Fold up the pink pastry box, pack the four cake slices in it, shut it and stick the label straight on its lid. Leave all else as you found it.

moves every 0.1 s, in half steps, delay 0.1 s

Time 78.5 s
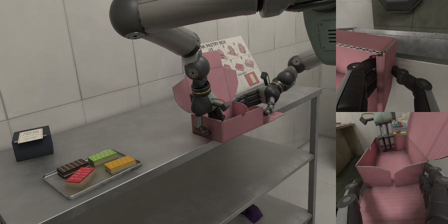C516 R575590542425530441439500579095t500445650i523563650m500557651r477559651e692529555 L524593505513596523424524440003t500506642i523486645m500485646r477485646e481495429

R529446491540484535500t500483495i500507497m500513496r500511496
R513432495557476551500t500478494
R498424498568474560500
R478424496570476560500
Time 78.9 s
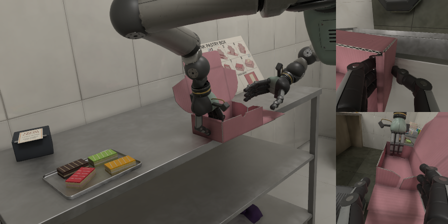C516 R579578541424528441436457563114t500435648i523567648m500566648r477567648e699520556 L524593505513596523424525440003t500506642i523486645m500485646r477485646e481495429

R479452494546486537500
R489482495
hold
hold
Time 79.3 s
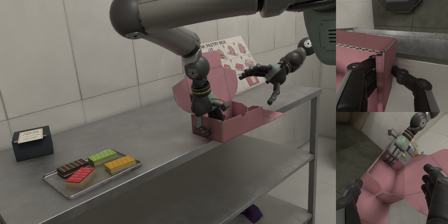C516 R575570541423526442444428542123t500429645i523570647m500569647r477570647e699518556 L524593505513596523424525440003t500506642i523486645m500485646r477485646e481495429

R498496498504500502500
R485482494519496512500
R465468488536492522500 L498500496
R436460477551492528500
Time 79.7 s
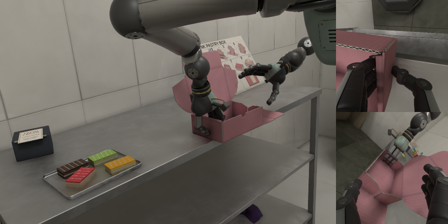C516 R573568540422527443448421534124t500428645i523570647m500569647r477570647e698518557 L524593505513596523423525440003t500506642i523486645m500485646r477485646e481495428

R411460468559496531500
R398464462561500531500
R396470460553502528500
R398480458530506519500
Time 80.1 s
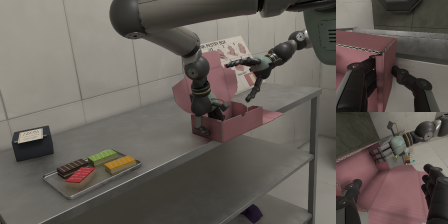C516 R553560534417531453468405494124t500428645i523570647m500569647r477570647e687526560 L524593505513596523424525440003t500506642i523486645m500485646r477485646e481495428

R398492456509510511500
R398498454499512508500e410556494
R400500455497514506500e411552488
R406504457497512506500e413548482
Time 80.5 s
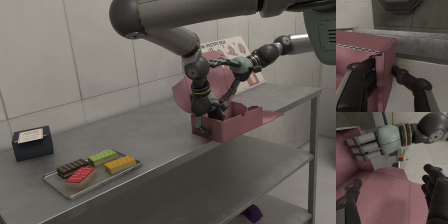C516 R531558524412526461476404489124t500428645i523570647m500569647r477570647e668538558 L524593505513596523424525440003t500506642i523486645m500485646r477485646e481495428

R418508463495508506500
R429510470495504506500
R440514475
R464520484500502502500
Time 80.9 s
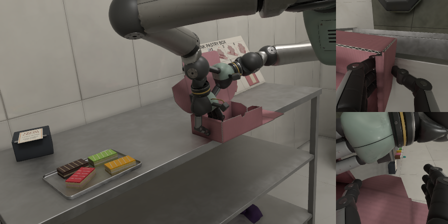C516 R513560517409522465480402492124t500428645i523570647m500569647r477570647e652545554 L524593505513596524424525440003t500506642i523486645m500485646r477485646e481495428

R485528490500500502500
R498530496
R502524500
R502528500t500498499 L502500500
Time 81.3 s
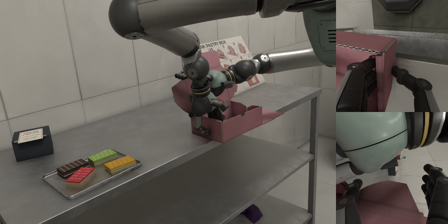C516 R509564515409521464481402492120t500432646i523570647m500569647r477570647e650548552 L524593505513596524424525440003t500506642i523486645m500485646r477485646e481495428

R500532500t500495498
Rt500490496 Lt500478487i500512496r500513496
R500524502t500486495
Rt500482494
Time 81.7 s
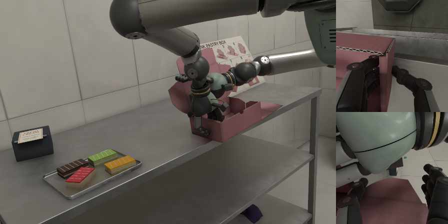C516 R509566515409521464480402492111t500441649i523570647m500569647r477570647e650548551 L524594505512596523424524440003t500506642i523485645m500485646r477485646e481496428

Rt500479493
Rt500477491 Lt500481489i500511496m500510497r500511497
Rt500476490 Lt500486493i500509497m500507498r500507498
Rt500475489 Lt500489495i500507498m500505499r500506499
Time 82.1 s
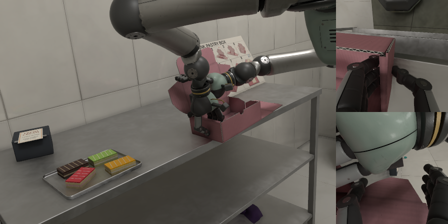C516 R509566515409521464480402492114t500437648i523570647m500569647r477570647e650548551 L524593505512596524424525440004t500507642i523485645m500485646r477485647e481496428

Rt500474489 Lt500491496i500505498m500503499r500504498
Rt500474488 Lt500493497r500503499
Rt500474488 Lt500494497i500504498m500502499
Rt500473487 Lt500495498r500503499
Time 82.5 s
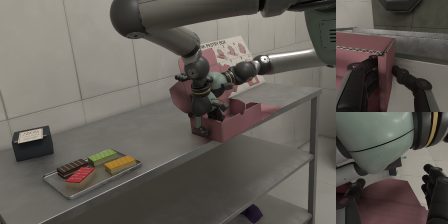C516 R509565515409521465480402492118t500434646i523570647m500569647r477570647e650548552 L524593505512596524424524440005t500507643i523485645m500484646r477485647e481496428

Lm500502499r500502499
Lt500496499i500503499
Lt500497499m500501500
Rt500476488 Lt500499500i500501500r500501500
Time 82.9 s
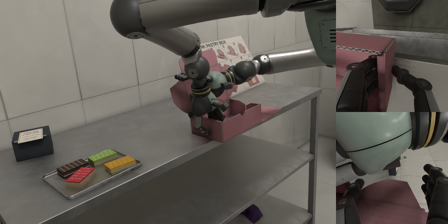C516 R509565515409521465480402492119t500433646i523570647m500569647r477570647e650548552 L524593505512596524424524440006t500507643i523484645m500484646r477484647e481496429

L500498500t500500499i500499500m500499500r500500501
L500496500t500501500r500499500
Rt500477489 Li500499500m500499500
L500496500t500501500i500499500m500499500r500499500
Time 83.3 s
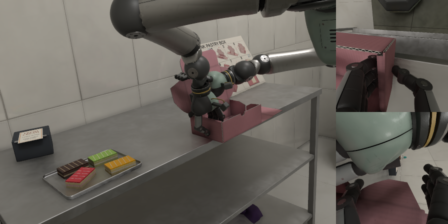C516 R509565515409521465480402492120t500432645i523570647m500569647r477570647e650548552 L524593505513596523424524440008t500509643i523483646m500483647r477483647e481495429

L500494498498498500500t500503500i500497500m500497500r500497500
Rt500478490 L501480490491482495500t500511500i500493500m500493500r500494500
L504466484485468492500t500516501i500489500m500490500r500491499
Rt500479490 L502456484484470496500t500518502i500487501m500488500r500489500
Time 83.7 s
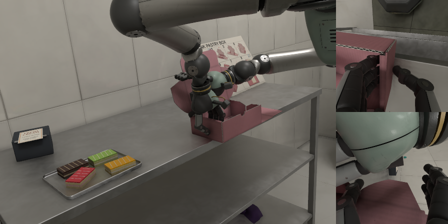C516 R509565515409521465480402492120t500432645i523570647m500569647r477570647e650548552 L525590503513597520430523433017t500514643i523479646m500479647r477479647e481493429

L501450488486480500500t500516501i500488501m500489500r500488499
Rt500479491 L497450492487490507500t500511501m500494500
Rt500479491 L491454493487496513500i500497500m500498500r500497500e510454535
Rt500479491 L487468490486500517500i500501500m500501500r500501500e515446544
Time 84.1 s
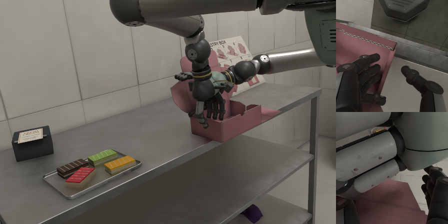C516 R509565515409521465480402492119t500433645i523570647m500569647r477570647e650548552 L524579501508599512439514422045t500530645i523466647m500468647r477467646e482485434

L483486488484500518500e519454548
Rt500480492 L487506490489500513500i500503500e514472536
L494520495r500501500e508490519
L498524500e505498511
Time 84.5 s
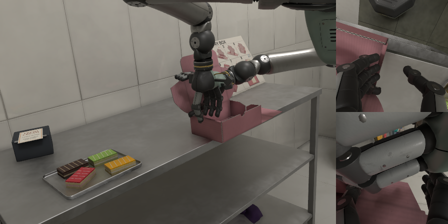C516 R509565515409521465481402492118t500434646i523570647m500569647r477570647e650548552 L522578498498600503438501421046t500532645i523468647m500469647r477468647e484479441

L498522500e503500508
Rt500479491 L496528498e503508510
L496532496m500497502
L494530495m500495503
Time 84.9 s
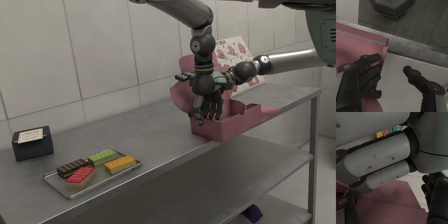C516 R509565515409520465481402492117t500435646i523570647m500569647r477570647e650548551 L522580499499600505438503422042t500532645i523469647m500473644r477471645e484478441

Lm500494504
Lm500492504r500496503
Lm500491505r500495503
Lm500490505
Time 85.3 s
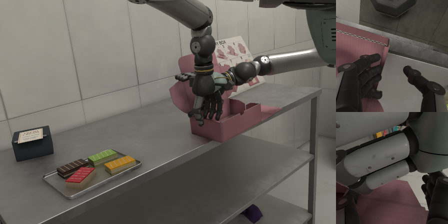C516 R509565515409520465482402492116t500436646i523570647m500569647r477570647e650548551 L522580499499600506438504422041t500532645i523469647m500474644r477472645e484478440

Lm500489505r500494504
L495530493m500489505r500494503
Lm500488505r500493503
Lm500488505
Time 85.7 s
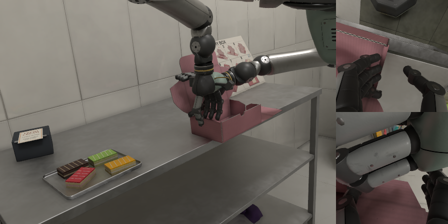C516 R509565515409520465481402492117t500435646i523570647m500569647r477570647e650548551 L522579499499600506438504422043t500532645i523469647m500472645r477470646e484478440

Lm500488505r500494503
Lm500488505
Lm500488504
L494532497m500487504
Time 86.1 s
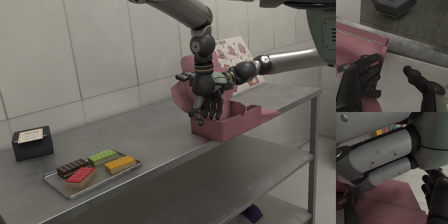C516 R509565515409521465481402491117t500435646i523570647m500569647r477570647e650548551 L522579499499600506438505422044t500532645i523469647m500470646r477469647e484478439

Rt500479492 L494526497r500495502
R500526498 L494518497
R500522498 L496510498
R500518498 L496502500t500498500i500502500m500497502r500502500
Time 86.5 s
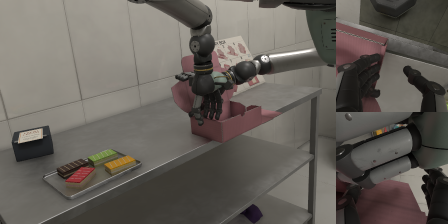C516 R509565515409521465481402491119t500433646i523570647m500569647r477570647e650547552 L522579498499600505438503422047t500532645i523469647m500468648r477466648e484478440

R500514498t500481492 L500490498496498504500m500503499r500504498
R502508498 L502476496t500491498i500505499m500509497r500509497
R504502498t500483493 L507466493t500484496i500508498m500514496r500511497
R506496499t500485494 L507468493t500484495i500509498m500511497r500510498e506470501
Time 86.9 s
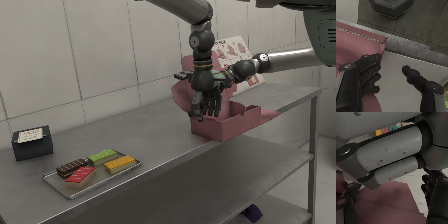C516 R508564515409521465480402492125t500427644i523570647m500569647r477570647e650547552 L522574498498600503439501421034t500526644i523473646m500474646r477473646e485475440

R506486499t500488495 L505480494t500504501i500499500m500498500r500499500e506472501
R514476504t500500499i500498500m500499500r500499500 Li500496501r500495501
R542476519500500500500t500512503i500495500m500495500r500496500
R575486535500498498500t500519504i500492500m500492500r500492500 L504500504500502500500m500497501r500497501
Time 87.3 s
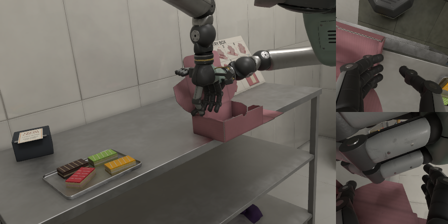C516 R512560517409522465480402492126t500423642i523568647m500568647r477568647e654546554 L522572497498600503438501421036t500527644i523473646m500473646r477473646e485471440

R594496541502498496500t500518503i500490500m500490500r500490500e586460524 L511500525504508500500
R598502539502496496500t500513502i500489500m500489500r500490500 L519502546506512503500
R598508537t500509501i500489500m500489500r500490500 L522504557508514503500
R599512533500496498500t500506500i500489500m500489500r500490500 L521504561508516501500
